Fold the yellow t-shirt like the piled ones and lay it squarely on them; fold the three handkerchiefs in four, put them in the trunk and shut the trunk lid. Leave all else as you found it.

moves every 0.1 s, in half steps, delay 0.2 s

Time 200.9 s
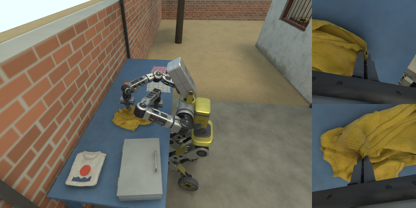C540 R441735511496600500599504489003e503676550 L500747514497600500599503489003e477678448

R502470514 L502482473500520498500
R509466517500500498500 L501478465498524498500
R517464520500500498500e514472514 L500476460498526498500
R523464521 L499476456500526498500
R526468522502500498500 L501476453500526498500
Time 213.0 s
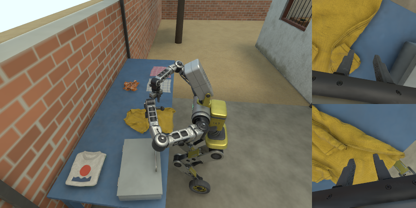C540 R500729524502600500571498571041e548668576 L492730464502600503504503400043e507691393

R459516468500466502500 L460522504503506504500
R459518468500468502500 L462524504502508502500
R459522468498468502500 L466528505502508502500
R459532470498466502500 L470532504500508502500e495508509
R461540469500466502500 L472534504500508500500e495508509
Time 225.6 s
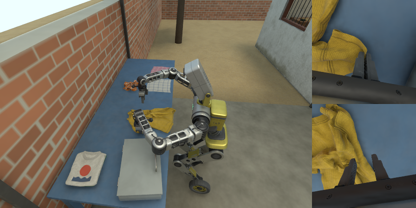C540 R472729531500600500511500599035e536678565 L471752461500600505489505401003e505701395

R513532452
R512538456
R511546464
R512550472
R508550485
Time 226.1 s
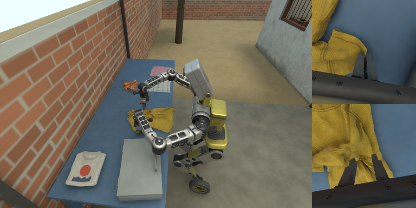C540 R475737517500600500511500599035e533679560 L471752461500600505489505401003e505701395

R503548493
R500538498
R500528500
hold
R500504502
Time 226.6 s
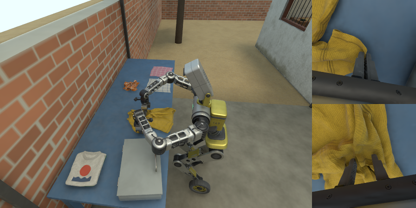C540 R477750513500600500511500599035e531684559 L471752461500600505489505401003e505701395

hold
hold
R500500498500500500490
R499500496500500500490
R499500494500500500490
R499500494500500500490
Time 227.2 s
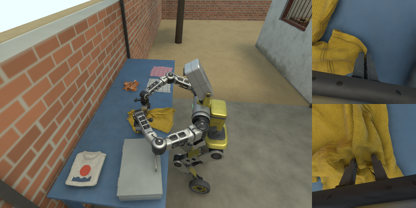C540 R477751513500600500511500599024e531685560 L471752461500600505489505401003e505701395

R499500496500500500493
R499500496500500500493
R500500498500500500495
hold
hold
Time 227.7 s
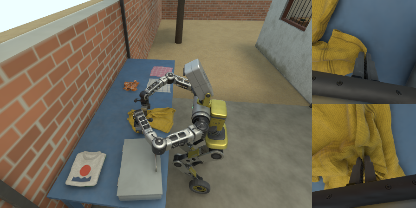C540 R477751511500600500511500599006e531685558 L471752461500600505489505401003e505701395

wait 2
R500494502
R501488504
R501478508
R502472512
R500470514
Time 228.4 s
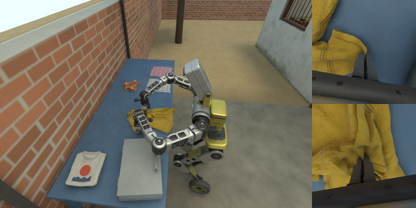C540 R477750512500600500511500599004e531685559 L471752461500600505489505401003e505701395

R500470512
R501476510
R501484508
R501492504
R500496502
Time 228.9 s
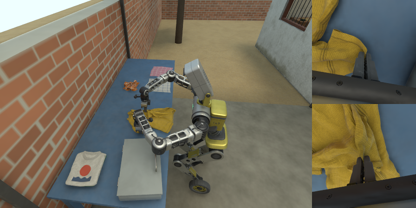C540 R477743515500600500511500599004e533681561 L471752461500600505489505401003e505701395

hold
hold
hold
R500506500
R500512498
R500518498
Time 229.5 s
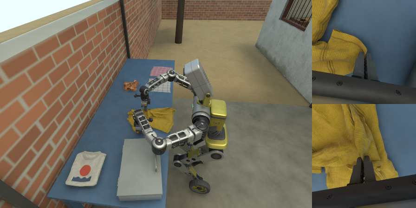C540 R477742515500600500511500599004e533681561 L471752461500600505489505401003e505701395

R500520498
R500522498
R500522498
R500520498
R500514498
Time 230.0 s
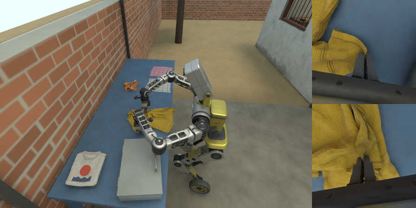C540 R477747515500600500511500599004e532683561 L471752461500600505489505401003e505701395

hold
hold
hold
R501494504500500500532
R501486510
R502478516
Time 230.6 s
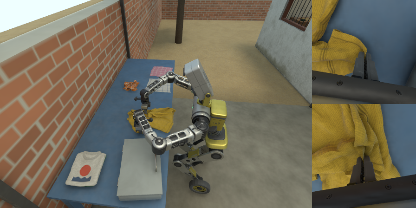C540 R477749515500600500511500599004e532684561 L471752461500600505489505401003e505701395

R503472518
R505466521
R508464525
R507466523
R507470521
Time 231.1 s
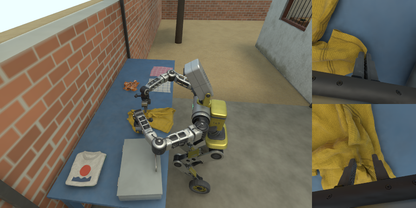C540 R478743519500600500511500599036e534681564 L471752461500600505489505401003e505701395

R506476515
R506484511e509486507
hold
hold
R500500500
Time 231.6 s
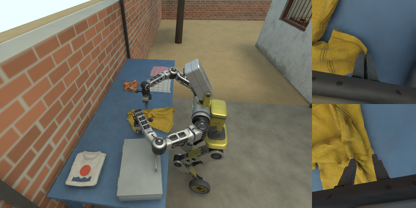C540 R480736524500600500511500599036e537678568 L471752461500600505489505401003e505701395

hold
R502500500
R504504497
R506510497
R510516497
R511522494
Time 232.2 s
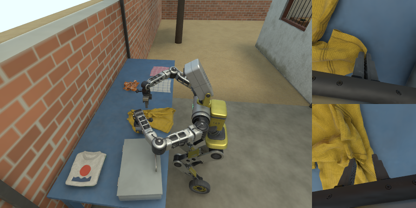C540 R481736524500600500511500599036e537677568 L471752461500600505489505401003e505701395

R511526494
R512528496
R510530497
R508532497
R504530499
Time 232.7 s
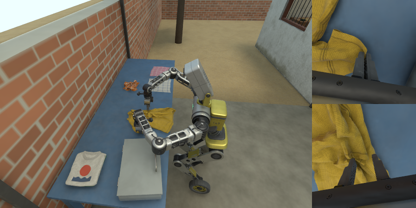C540 R483742522500600500511500599036e538679570 L471752461500600505489505401003e505701395

R502528500
R502522500
R500516500
hold
R500502500
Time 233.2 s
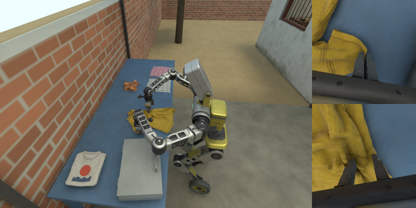C540 R484750522500600500511500599036e537682570 L471752461500600505489505401003e505701395

hold
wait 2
R500500500500500500490
R500500500500500500490
R500500500500500500490
R500500500500500500490
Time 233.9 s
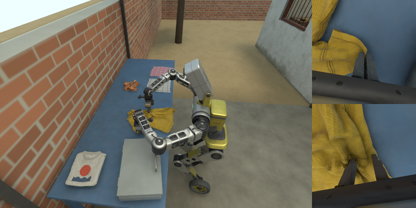C540 R484750522500600500511500599026e537683570 L471752461500600505489505401003e505701395

R500500500500500500490
R500500500500500500492
R500500500500500500493
R500500500500500500495
hold
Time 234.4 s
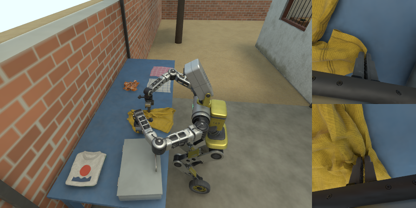C540 R484750522500600500511500599005e537683570 L471752461500600505489505401003e505701395

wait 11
R500492502
R499486506
R498480512
R499476518
R498478527
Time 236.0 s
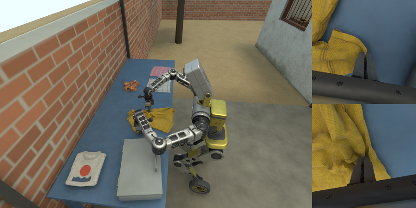C540 R484749523500600500511500599003e537682571 L471752461500600505489505401003e505701395

R497482535
R496488539
R496492541
R495496537
R495498533
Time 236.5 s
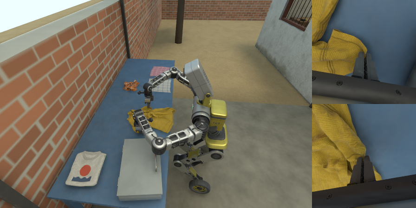C540 R484744530500600500511500599003e540681575 L471752461500600505489505401003e505701395

R496498525
R497500519
R499500510
hold
R500500500
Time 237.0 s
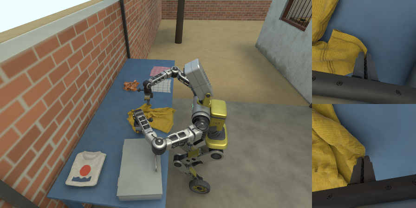C540 R482743538500600500511500599003e542681578 L471752461500600505489505401003e505701395

hold
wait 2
R501500506498500500500 L498500500
R500502516 L496500501
R500502526498500500500 L492500501502500500500
R501502532496500501500 L490500501
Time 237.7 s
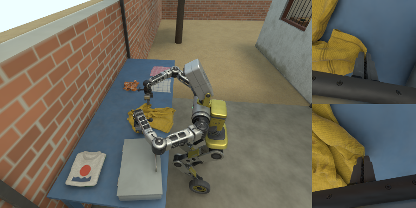C540 R483743540500600500511500599003e543681579 L470752461500600505489505401003e505701395

R502504538496500499500 L490500501504500499500
R502506542496500499500 L490500501
R502506544496500501500 L490500501502500500500
R500506544496500501500e521504521 L490498501502500500500
R500506544496500501500e519502517 L488498502504500499500e500494502
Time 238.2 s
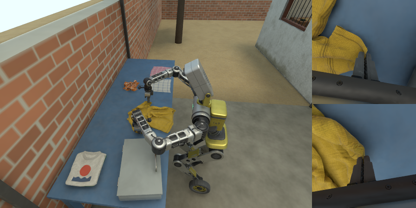C540 R483744549500600496511504599003e546683584 L468752461501600507489507401003e505702396

R502506544496500501500 L488500502
R502508544496500501500 L490500501502500500500
R502510544496500501500 L490498501502500500500
R502510542496500501500 L488498500504500499500
R502510542496500501500 L488500502
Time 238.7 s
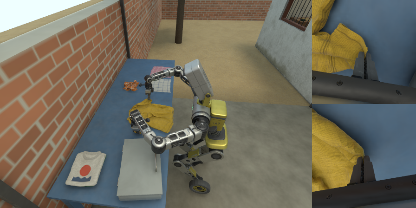C540 R483746562499600492511508599003e551685589 L465751462501600510489510401003e505701397

R502510542496500501500 L488500502502500502500
R502510544496500501500 L490500501502500502500
R504510540496500501500 L490500501504500499500
R503510534496500501500 L490500501
R502508526496500501500 L492500501
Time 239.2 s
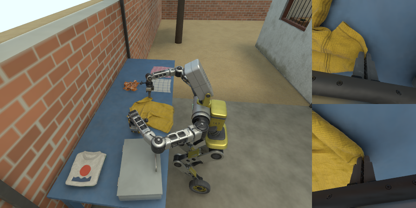C540 R484749573499599488511512599003e555689593 L462751462501599512488512401003e504701397

R501506518 L496500501
R501504510
hold
hold
hold
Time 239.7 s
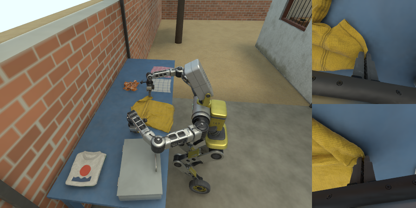C540 R484750578498599486511514598003e557691594 L461751462502599513488513402003e504702398

hold
hold
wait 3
B502500500
B511500502
B526500505
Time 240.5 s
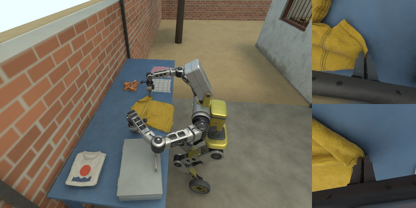C540 R484750578498599486511514598003e557691594 L461751462502599513488513402003e504702398

B541500509
B550501510
B550501510
B543500509
B529500506
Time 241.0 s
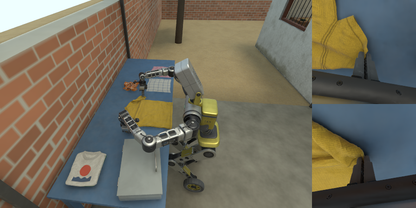C540 R464750579499599486509514599003e539690597 L443751463501599513491513401003e491702399

B512500502
hold
hold
hold
hold
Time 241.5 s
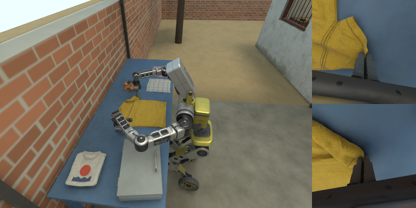C540 R453750580499599486507514599003e524691599 L433751463501599513492513401003e479702401

hold
R504500500 L506500499
R510502499 L512502499
R516502498 L518502498
R520504498 L522502498
R524504497 L526502497
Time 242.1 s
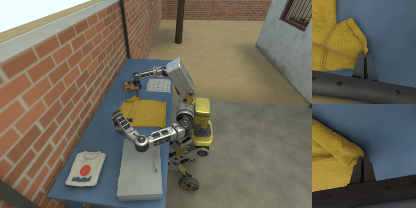C540 R454751580499599486507514599003e525691599 L435751463501599513492513401003e480702400

R526504497 L530502499
R528504497 L530504499
R528506497 L530504497
R524506497 L528502497
R522504498 L526502497
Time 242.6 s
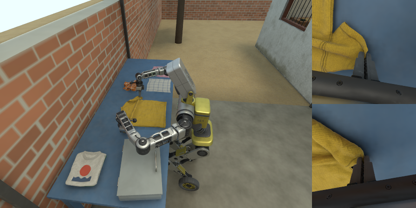C540 R460752579499599486507514599003e531691603 L442752462501599513492513401003e482703395

R518502498 L520502498
R512502501 L514502499
R506502499
R502500500 L502500500
hold
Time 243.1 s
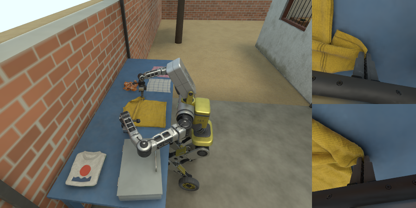C540 R465753578499599486507514599003e535691606 L448753462501599513492513401003e484703392

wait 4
R502500500
hold
hold
hold
R496500500 L496500500
R492500501 L490500501
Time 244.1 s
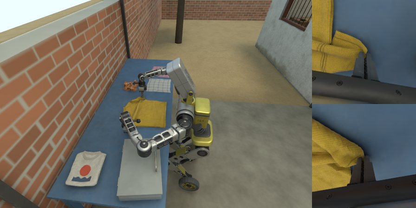C540 R466753578499599486507514599003e535691606 L448753462501599513492513401003e484703392

R486500501 L484500500
R482500504 L480500500
R478500504 L478500500
R476500505 L476500501
R474500503 L474500501
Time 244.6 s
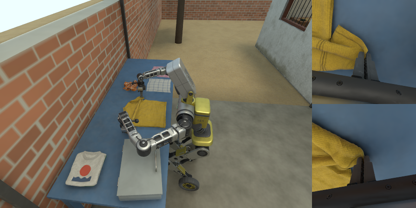C540 R463753579499599486507514599003e533691605 L444753462501599513492513401003e483703394

R474500505 L472502501
R476500505 L474502503
R480500504 L478500502
R484500504 L484498500e495492507
R488500503 L488500501
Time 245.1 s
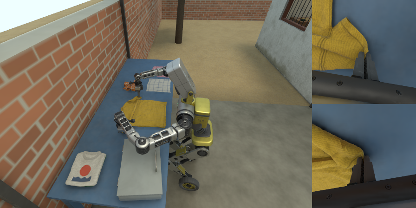C540 R456753580499599486507514599003e528692601 L437753462501599513492513401003e481703397

L494500501
hold
hold
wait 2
R500500504500500500539 L500500496500500500539
R501500508 L499498492
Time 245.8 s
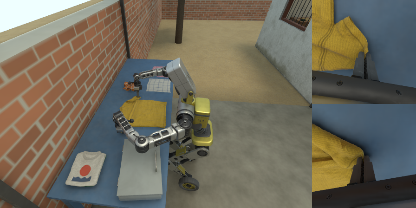C540 R454753580499599486507514599003e525692600 L435753462501599513492513401003e480702399

R501498514 L499498486
R502498516 L498498484
R501498514 L499498486
R501500510 L499498490
R501500506
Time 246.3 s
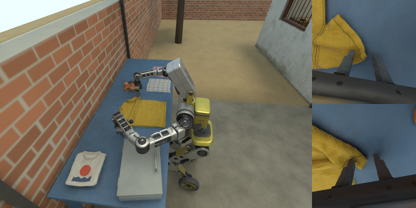C540 R454752583499599486507514599042e526692601 L435752460501599513492513401042e481702397

hold
hold
R500484502 L500486498
R501466506 L499472494
R501444510 L499454490
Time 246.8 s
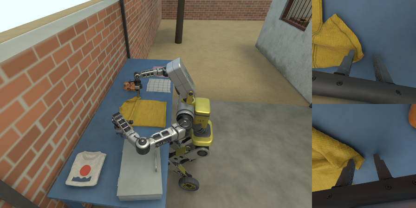C540 R455752584499599486507514599042e526692601 L435752458501599513492513401042e481702396

R505430508500502498500 L501442490
R521422492501504490500e503460492 L511430493497504494500
R538424476502504484500 L528428495495506488500
R554434460504504483500 L546436497493508487500
R565450453502506486500 L562446497493508487500e506468497
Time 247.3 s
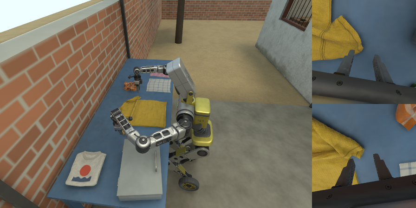C540 R457737585502599486509514599042e527686600 L436739456502599513491513401042e482697396

R573462446503504488500 L572456498495506487500
R574468442503504490500 L576464498495504488500e514476482
R574474438501504490500 L578472500495506490500e516470482
R574482436499504490500 L581476503497506490500
R573486434499502492500 L581482505497504490500
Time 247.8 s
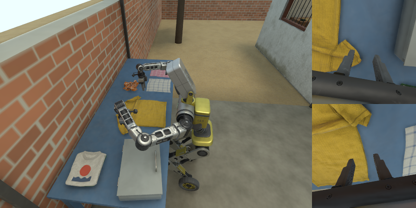C540 R474724572513599489514509599042e534679602 L452725456514599507487509401042e483690395

R571488434501502492500 L581486505497504492500
R571490434501502492500e514484501 L583488505497504492500
R571494434499502492500e512480497 L581490507497504492500
R566496437499502494500e506486497 L575494508497504492500
R558498443499502494500e502488496 L567496507497502494500
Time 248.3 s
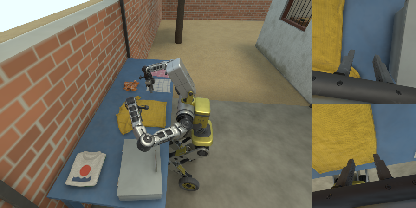C540 R493720555520597490517506598042e539676603 L474720457521598503483507402042e487687390

R543500455500502496500 L553498506498502496500
R531500469500502496500 L537498504500502496500
R516500482 L519500504
hold
L500500500
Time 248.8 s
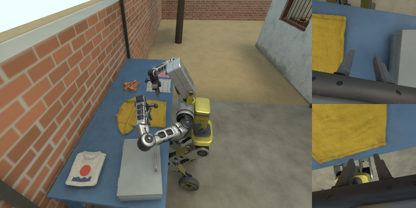C540 R507719542524597490519505598042e540673602 L491719459526597500480505402042e488685390

hold
hold
B498500506
B496500515
B493500527
B490500537
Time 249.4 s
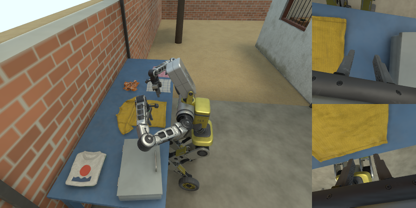C540 R508719541525596490519505598042e539673602 L492719458526596500481506402042e488685389

B488499547
R500500498 L502500498 B486499556
B484499564
B482499569
B481499574
